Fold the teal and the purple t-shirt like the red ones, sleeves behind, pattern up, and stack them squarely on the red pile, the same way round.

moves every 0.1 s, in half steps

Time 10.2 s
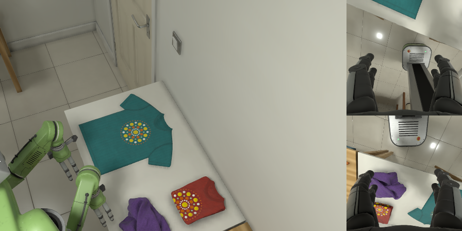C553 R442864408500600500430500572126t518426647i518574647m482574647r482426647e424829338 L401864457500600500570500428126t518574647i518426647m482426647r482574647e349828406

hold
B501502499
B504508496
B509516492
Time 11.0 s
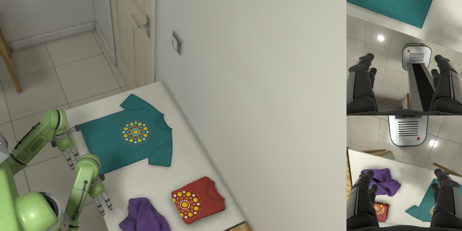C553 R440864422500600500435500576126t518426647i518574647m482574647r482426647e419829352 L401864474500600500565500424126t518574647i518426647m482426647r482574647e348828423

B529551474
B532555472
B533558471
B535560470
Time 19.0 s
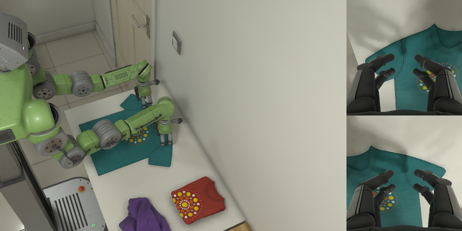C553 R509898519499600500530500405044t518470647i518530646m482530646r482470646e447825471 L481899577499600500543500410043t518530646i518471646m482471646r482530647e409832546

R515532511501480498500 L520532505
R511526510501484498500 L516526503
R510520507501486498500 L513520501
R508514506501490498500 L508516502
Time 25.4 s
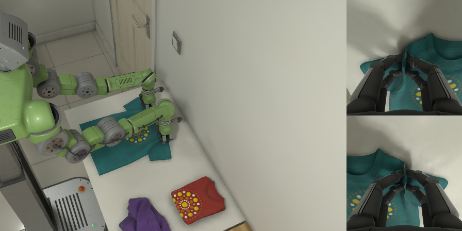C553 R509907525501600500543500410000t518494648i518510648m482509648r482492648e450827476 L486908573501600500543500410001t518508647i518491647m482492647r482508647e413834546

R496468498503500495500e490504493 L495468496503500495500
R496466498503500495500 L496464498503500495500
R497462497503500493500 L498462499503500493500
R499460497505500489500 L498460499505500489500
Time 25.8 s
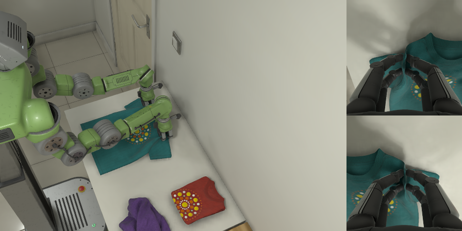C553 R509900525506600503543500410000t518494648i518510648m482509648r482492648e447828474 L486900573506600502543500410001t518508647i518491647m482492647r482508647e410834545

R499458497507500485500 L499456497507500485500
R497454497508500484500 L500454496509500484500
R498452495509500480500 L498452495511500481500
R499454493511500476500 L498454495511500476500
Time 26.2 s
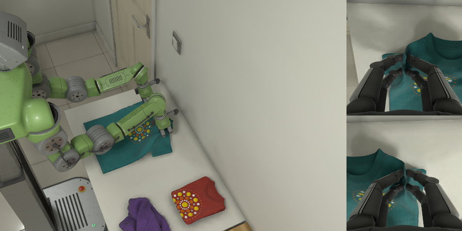C553 R510890524519598509543500410000t518494648i518510648m482509648r482492648e440831469 L486890573519598509543500410001t518508647i518491647m482492647r482508647e403837541

R501454494512500475500 L501454494512500475500
R501454494513500473500 L501454494513500473500
R503454495513500473500 L503454495514500474500
R503454493513500473500 L503454495514500474500
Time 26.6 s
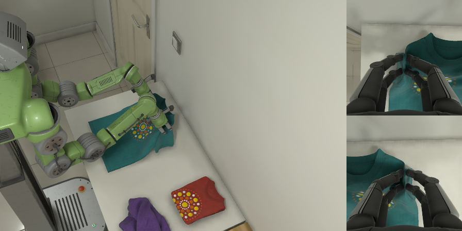C553 R511880524538591518543500410000t518494648i518510648m482509648r482492648e431836462 L488880572538591518543500410001t518508647i518491647m482492647r482508647e393841537

R503452493512500475500 L501452494512500475500
R501452494512500475500 L502452492512500475500
R503450495511500476500 L503450493511500476500
R505448494510500478500 L504448495510500478500
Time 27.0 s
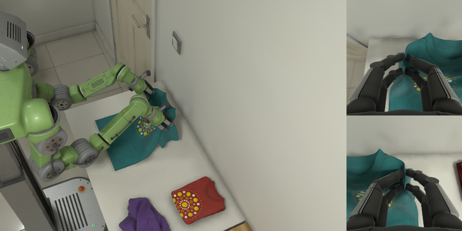C553 R512870523553581525543500410000t518494648i518510648m482509648r482492648e424839457 L489870571553581525543500410001t518508647i518491647m482492647r482508647e386844534

R507446494509500480500 L506446496510500478500
R509446495509500480500 L509446495509500480500
R511444496510500478500 L511444494511500481500
R511444494510500478500 L513442495511500481500
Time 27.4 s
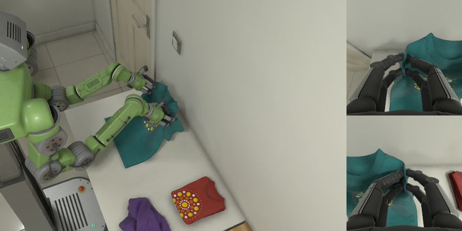C553 R515858522565570531544499410000t518494648i518510648m482509648r482492648e421840454 L491858570564570531543500410001t518508647i518491647m482492647r482508647e383845533

R513440495511500481500 L513440495509500480500
R515440496510500483500 L515440496509500480500
R515440496508500482500 L515442496509500480500
R518442495509500480500 L517442497509500480500
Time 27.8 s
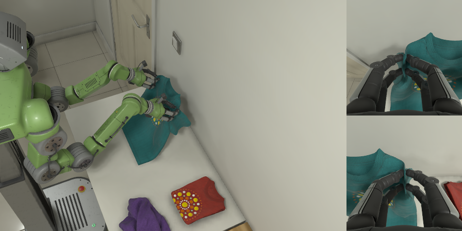C553 R518845521573559535544500410000t518494647i518510648m482509648r482492647e420840452 L495845569573558535543500410001t518508647i518491647m482492647r482508647e382845532

R518442495509500480500 L517442497508500482500
R518442495508502482500 L519442498508500482500
R517444497508502484500 L519442498508500482500
R519444498508500484500 L519444498508500484500
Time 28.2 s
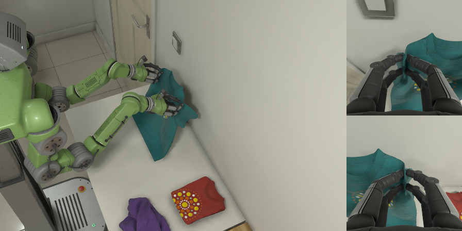C553 R523833521580547538543500410000t518494647i518510648m482509648r482492647e421840452 L500833569580546538543500410001t518508647i518491647m482492647r482508647e384844532

R521446497508500484500 L519446498508500484500
R521448497508500484500 L521446498509500486500
R521452498507500485500 L521450498509500486500
R521454498506500487500 L521454498506500487500
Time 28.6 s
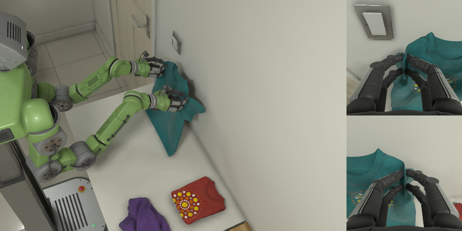C553 R528822521584536540543500410000t518494647i518510648m482509648r482492647e423839453 L505822569584536540543500410001t518508647i518491647m482492647r482508647e388843532

R519460498505500489500 L519460498505500489500
R516464499504500491500 L516464499504500491500
R513468500504500491500 L513470500504500491500
R512472499503500493500 L512474499503500493500
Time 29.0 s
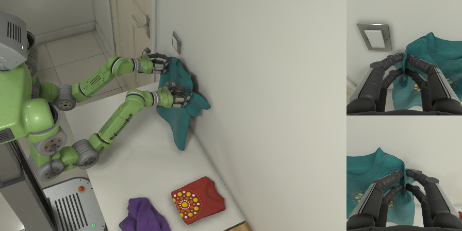C553 R532815521586529541543499410000t518494647i518510648m482509648r482492647e426838455 L509815569586529541543500410001t518508647i518491647m482492647r482508647e392841532

R509478500504500495500 L507478499503500495500
R507482499504500495500 L506482501503500495500
R503488497502500496500 L504486500
R501490498 L503492499
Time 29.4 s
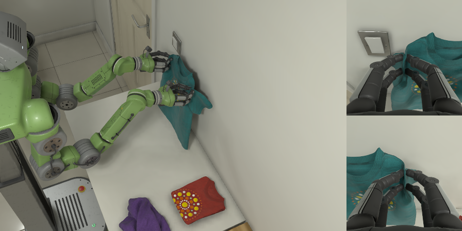C553 R533812521587526542544500410000t518494647i518510648m482509648r482492647e427838455 L510812569587526541543500410001t518508647i518491647m482492647r482508647e394841532

hold
L498498499
R498498499
hold
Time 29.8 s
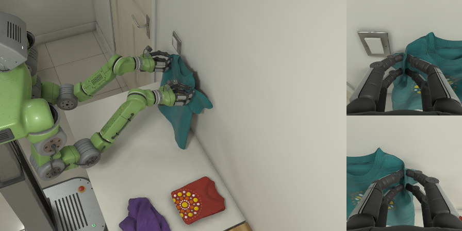C553 R534811521587526542544500410000t518494647i518510648m482509648r482492647e427837456 L511812569587526541543500410001t518508647i518491647m482492647r482508647e394840532

hold
hold
hold
hold
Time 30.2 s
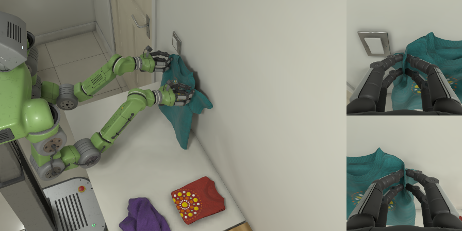C553 R534811521587526542544500410000t518494647i518510648m482509648r482492647e428837456 L511812569587526541543500410001t518508647i518491647m482492647r482508647e394840532

hold
hold
hold
hold
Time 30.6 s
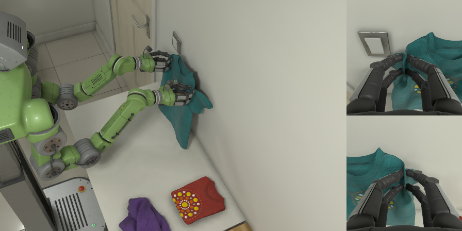C553 R534811521587526542544500410000t518494647i518510648m482509648r482492647e428837456 L511812569587526541543500410001t518508647i518491647m482492647r482508647e394840532

hold
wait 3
R498498499
R500498500 L500498500 B499499500
R504498502 L504498502 B497499500
